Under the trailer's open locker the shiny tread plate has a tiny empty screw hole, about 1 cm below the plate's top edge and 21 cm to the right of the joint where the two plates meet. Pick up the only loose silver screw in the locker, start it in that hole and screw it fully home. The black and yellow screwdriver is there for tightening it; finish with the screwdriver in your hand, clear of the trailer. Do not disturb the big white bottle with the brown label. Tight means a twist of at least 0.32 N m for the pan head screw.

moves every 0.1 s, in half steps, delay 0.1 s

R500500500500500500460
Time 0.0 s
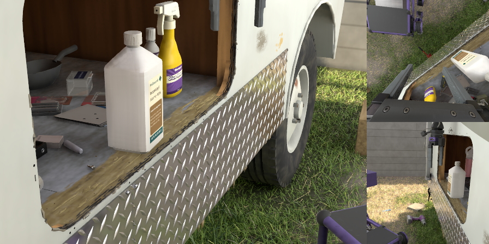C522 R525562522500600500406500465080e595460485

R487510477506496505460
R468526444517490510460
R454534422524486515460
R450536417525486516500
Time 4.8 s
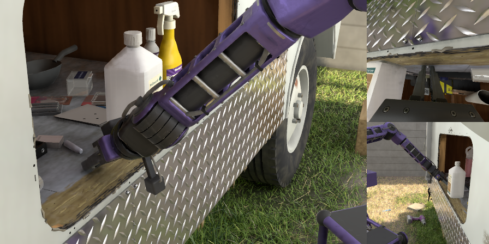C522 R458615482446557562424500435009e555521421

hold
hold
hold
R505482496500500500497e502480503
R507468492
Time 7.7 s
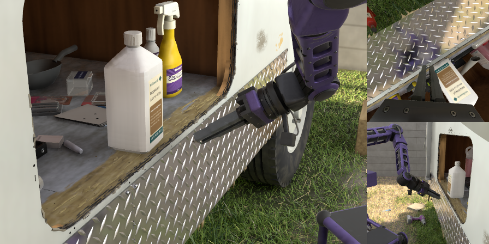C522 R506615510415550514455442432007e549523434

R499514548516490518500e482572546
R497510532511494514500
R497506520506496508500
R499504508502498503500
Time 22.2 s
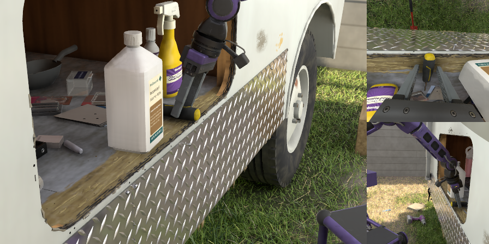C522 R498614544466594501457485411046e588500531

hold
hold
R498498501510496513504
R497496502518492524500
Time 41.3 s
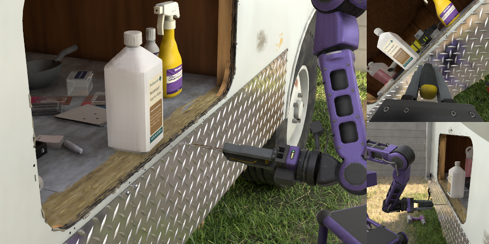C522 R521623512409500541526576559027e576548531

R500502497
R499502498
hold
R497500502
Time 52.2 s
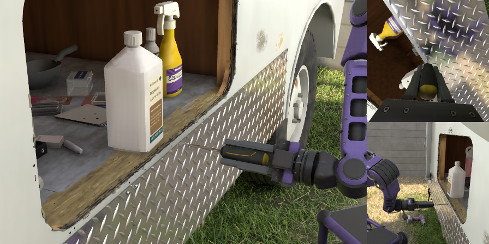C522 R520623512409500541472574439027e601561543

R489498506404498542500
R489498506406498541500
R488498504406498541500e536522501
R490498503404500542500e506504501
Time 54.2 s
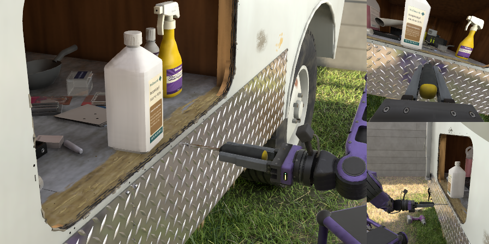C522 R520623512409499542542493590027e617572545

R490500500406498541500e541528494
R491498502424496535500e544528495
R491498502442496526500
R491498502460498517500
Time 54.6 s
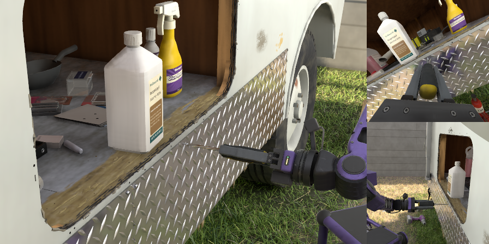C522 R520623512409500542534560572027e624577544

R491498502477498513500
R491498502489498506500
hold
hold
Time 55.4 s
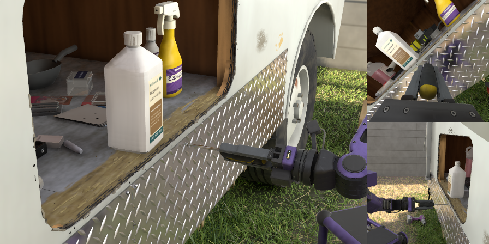C522 R520623512409501542530571564027e626578543

R504498499582500463500e446458511
R501500502593500457500
R501500502594500459500
R501502502594502459500
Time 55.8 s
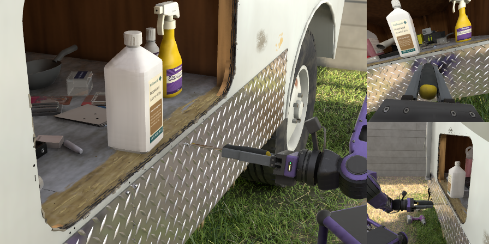C522 R521623511409500541540511591027e614568545

R500502500595502456500e430458493
R500500500595500456500
R501500502594500459500
R500500503594502459500e429462479
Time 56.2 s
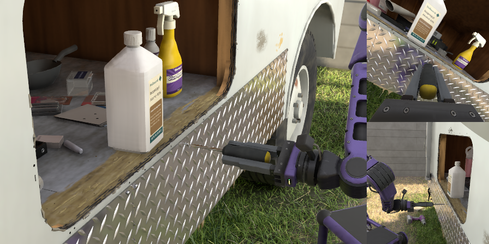C522 R521623511409500541534445576027e603561544

R498500501596502458500
R500500500595500456500e465478487
R501500502593500457500e492494496
R501498502593500457500e495496496
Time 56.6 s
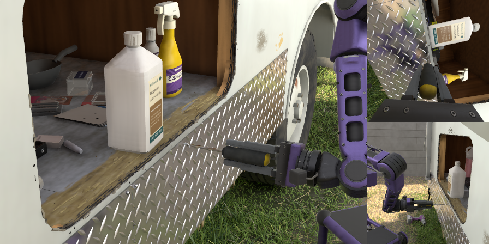C522 R521623512409500541504400509027e590554540

R498498501596500458500e495498496
R500500500596500458500e503504500
R500500500594500459500e503504500
R500500500593500457500e495498496
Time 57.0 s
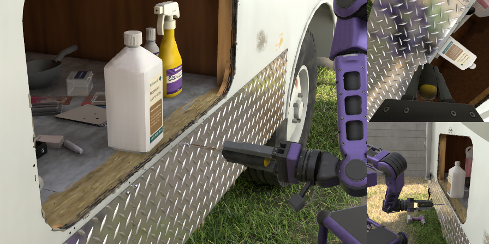C522 R521623512409500541477417449027e589554539

R498500501595500456500e495496496
R500500500596500458500e500500500
R500500500594500459500e503504500
R500500500594500459500e492498496
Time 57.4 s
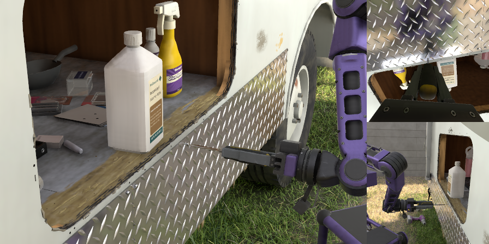C522 R521623512409500541460481410027e589554539

R500500500596500458500e489494496
R500500500596500458500e496498498
R500498500594502459500e504502502
R500500500596502458500e497498500
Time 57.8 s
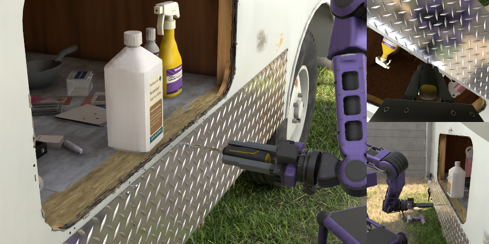C522 R521623512409500541469564430027e588553539

R500500500595500456500e492494496
R500500500595500456500e496496498
R500500500594500459500e501500502
R500500500594500459500e478492487
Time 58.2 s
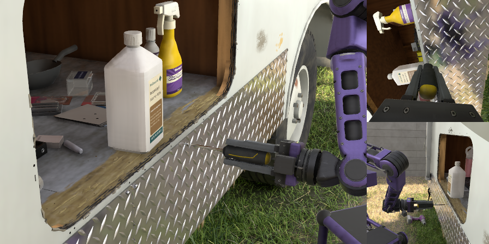C522 R521623512409500541493598484027e587552538

R500500500591500458500
R499500498573500467500
R500500500550500477500e453482465
R498500501530500487500
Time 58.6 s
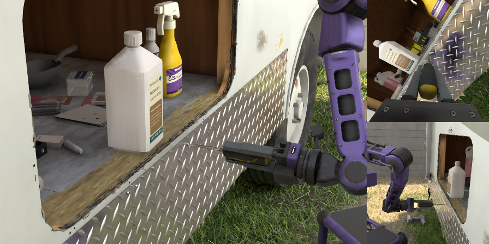C522 R521623512409500541521586547027e579549533

R498500501514500495500
R500500500504502499500
R500500500502502499500
hold
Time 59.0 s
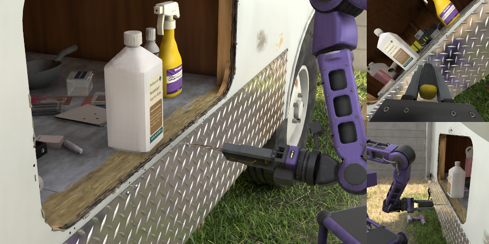C522 R521623512409499541526577558027e574547530

hold
hold
R497500500
R496500501
R494500502
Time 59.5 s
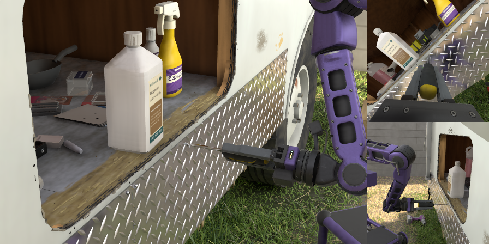C522 R520623512409500542527577558027e574547530

R492500503
R492500503
R488500504
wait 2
R496498501
R502498499
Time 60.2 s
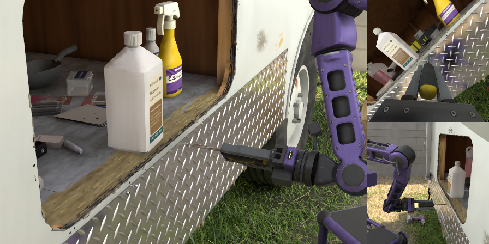C522 R520623512409500542527577558027e574547530

hold
R502500499
R499500498
hold
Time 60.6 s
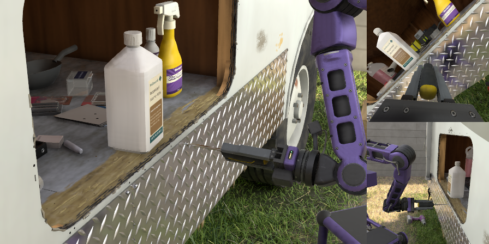C522 R520623512409500542527577558027e574547530

R496500501
R494500502
R492500503
R492500503
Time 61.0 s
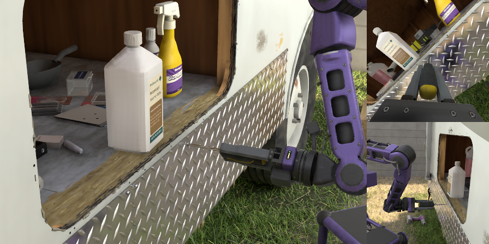C522 R519623512409500542527577558027e574547530

hold
hold
R491500504486498505500
R490498507468498514500
R490498507439500526500
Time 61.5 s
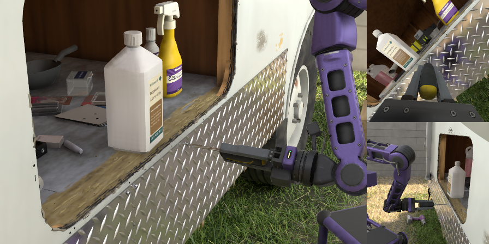C522 R519623512409500541524582553027e575547530

R490498507417502536500e563524543
R490500507409502542500e570534542
R490500507406500541500e573536537
R489500506404500542500
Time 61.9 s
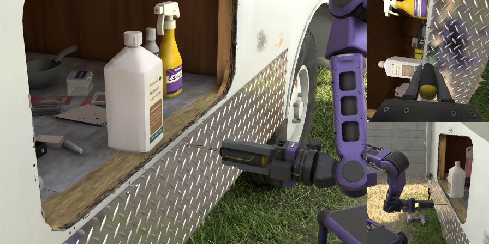C522 R519623512409499541497600496027e586553538

R489500506403500541500
R489500506406500541500
R489500506406500541500
R489500506403498541500
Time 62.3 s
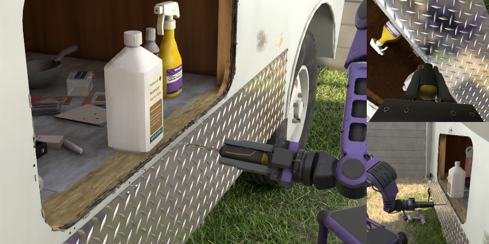C522 R519623512409499542466560428027e605564544

R489500506403498541500
R489500506406498541500e550530503
R488500504406498541500e527518499
R488500504404498542500e510506500
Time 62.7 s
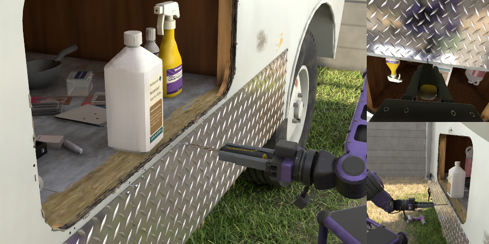C522 R519623512409500542459486410027e617571545

R490498503404498542500e496498498
R490498503404498542500e490492500
R490498503405498544500e490494500
R490500503405498544500e499502498
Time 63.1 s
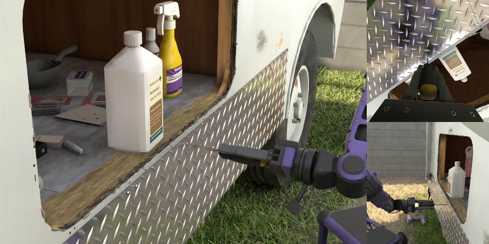C522 R519623512409500542472426439027e617571545

R490500503405498544500e497498500
R491498504404500542500e496496501
R491498504406500541500e493496500
R491500504407500543500e496498501
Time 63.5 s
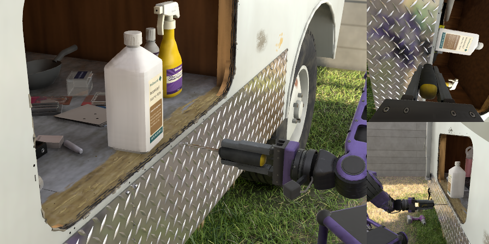C522 R519623512409500541501400504027e616571545

R491500504405500544500e502502499
R491500504404498542500e500498500
R491500504404498542500e496496501
R490502503404498542500e493496500
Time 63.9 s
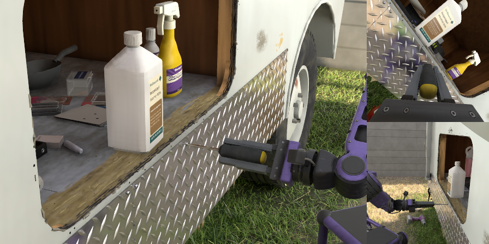C522 R519623512409500541530432566027e617571545

R490502503404498542500e496496501
R491502502406498541500e503500500
R490500500405498540500e506502501
R490500500403498541500e526516498
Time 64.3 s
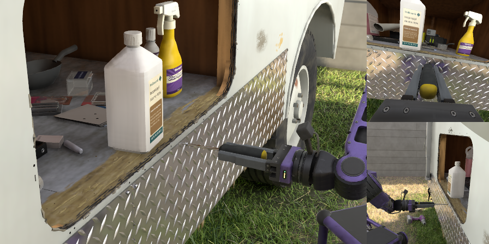C522 R519623512409499542542502591027e617572544

R490500500406496541500e545530493
R491498502424496535500e544528492
R491498502443498528500e532524493
R490498503462498519500
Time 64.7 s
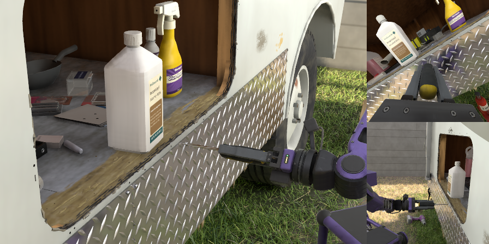C522 R519623512409500542532565569027e625577543

R490498503478498511500
R490496503489498506500
hold
hold
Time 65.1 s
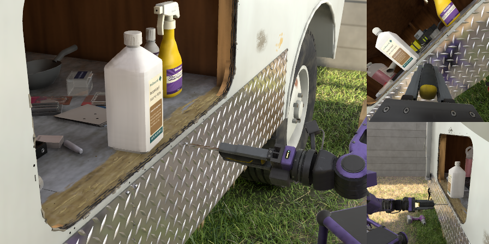C522 R519623512409501542527577558027e629580542

R499498498514498495500
R508498494533498487500
R510498493561498474500
R505500496582500463500
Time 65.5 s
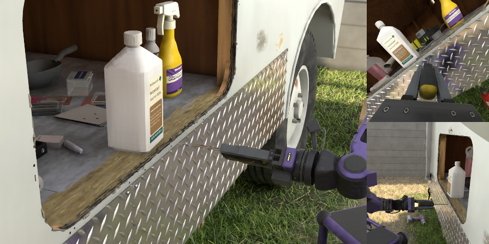C522 R520623511409500541532563571027e627579543

R501500502591500458500e439456509
R500500503594500459500
R498500501596500458500
R500500500595502456500e429456496
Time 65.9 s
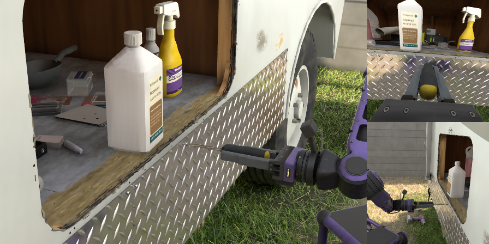C522 R520623512409500541540481590027e612567545

R500502500593502457500
R500500500594500459500
R500500500596500458500
R500500500595502456500e424460472
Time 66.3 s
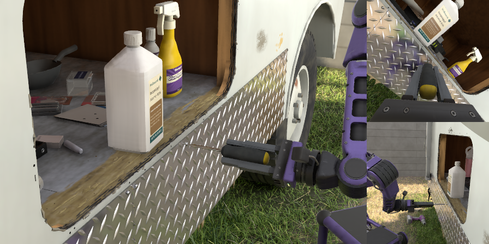C522 R520623512409500541523417551027e596558542

R500500500593502457500e442470476
R500500500594500459500e477488490
R500500500594500459500e488494494
R500500500595500456500e488492494
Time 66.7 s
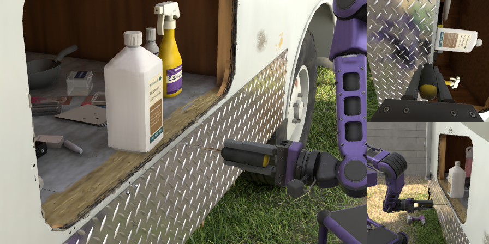C522 R520623512409500541496400491027e589554539

R500500500595500456500e499500498
R500500500594500459500e504504502
R500500500594500459500e503504500
R500500500596500458500e496498498
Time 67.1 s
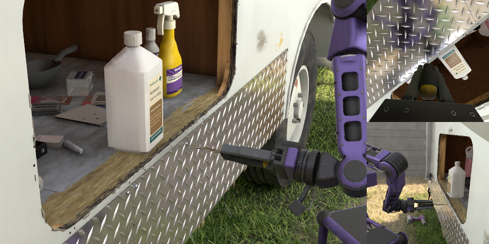C522 R520623512409500541468437429027e588554539

R500500500595500456500e494498495
R500500500595500456500e498500497
R500500500594500459500e500500500
R498500501594500459500e499502498
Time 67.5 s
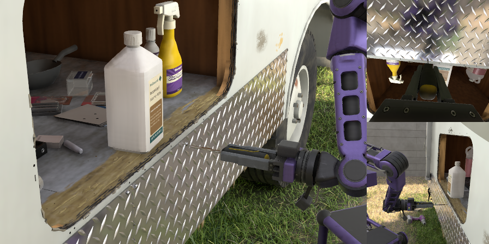C522 R520623512409500541459511409027e587553538

R500500500596500458500e492496496
R500498500596500458500e495498496
R500500500596500458500e500500500
R500500500594500459500e492496496
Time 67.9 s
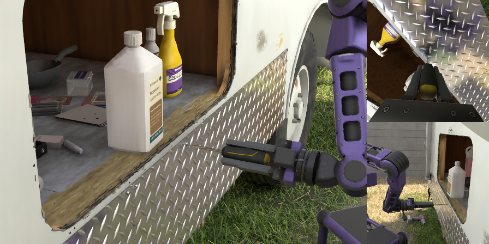C522 R520623512409500541474578443027e586553538

R500500500594500459500e492496496
R499500498596502458500e489494496
R500500500596502458500
R498500501591500458500e444474462
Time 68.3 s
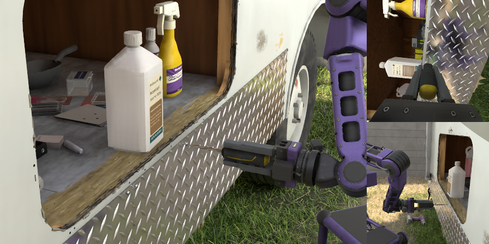C522 R520623512409500541505599511027e584552537

R498500501573500467500
R501500502550500477500e455480464
R500500500528502487500
R500498500514502495500
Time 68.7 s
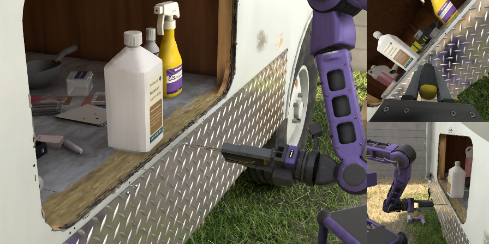C522 R520623512409500541525579556027e573547529

R501498502506500498500
R500500500
hold
hold
R497500500
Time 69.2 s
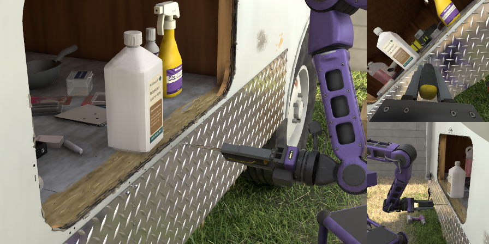C522 R520623512409500541526577559027e571546527

R494500502
R492500503
R492498503
R494500502
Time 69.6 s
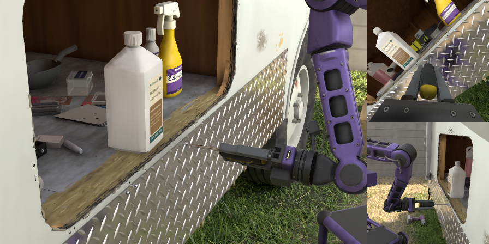C522 R519623512409500541526577559027e571546527

R492500503
R491500504
hold
hold
R491500504486500505500
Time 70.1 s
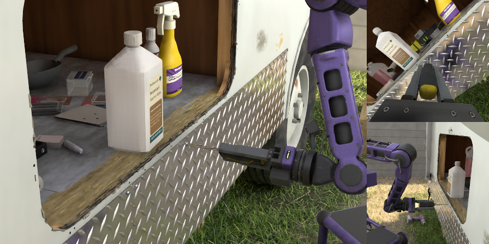C522 R519623512409500541526577559027e571546527

R491500504468500514500
R492500506439500526500
R490498507417500536500
R490498507407500540500
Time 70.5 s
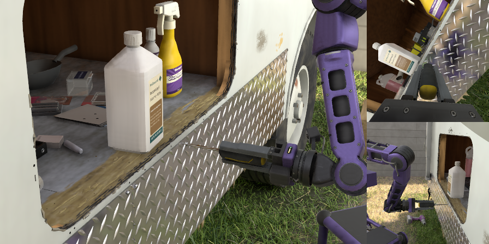C522 R519623512409500541513595530027e576548531

R489500506406500541500e573534543
R489500506406500541500e576540538
R490500507406500541500
R490500507403500541500
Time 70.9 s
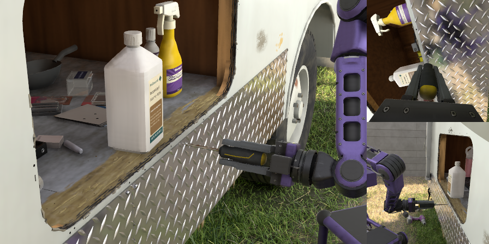C522 R519623512409499541482591462027e591556540

R489500506403500541500
R489500506406500541500
R489500506406498541500
R489500506404498542500
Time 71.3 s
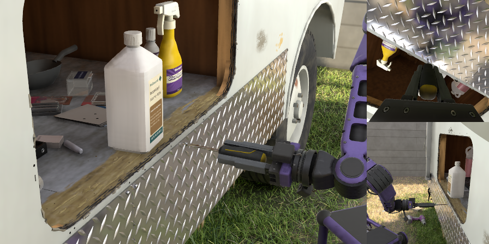C522 R519623513409500542460525412027e610567545

R488500504404498542500e541526501
R490498503404498542500e514508499
R490498503404498542500e506500501
R490498503406498541500e498496501
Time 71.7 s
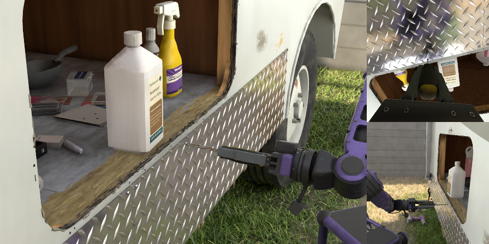C522 R519623512409500542464449422027e616571545

R490500503407498543500e496496501
R490500503405498544500e496496501
R491498504405498544500e497498500
R491498504405500544500e503502500
